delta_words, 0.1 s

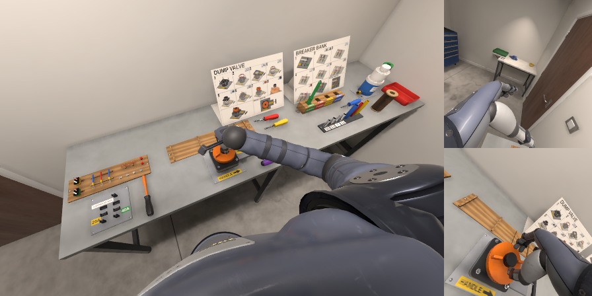R 7 598 393, 12 99 4, -37 1 93, 41, tips 15 19 124, 24 75 126, 7 75 125, -10 40 66, -22 39 59. L -506 150 99, -65 54 53, 63 0 78, 96, tips 15 12 123, 21 -106 124, 4 -106 125, -13 -107 122, -28 -104 102. Base. Head -22 57. Camera 1613, 0 84 54, 100 0 0

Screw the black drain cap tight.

R up 3 tipnear 2 ccw 5 tipleft 5 close 1t500500500i500501500m500500500r500500499l500500500 L right 1 tipaway 0 B500500500 E501499
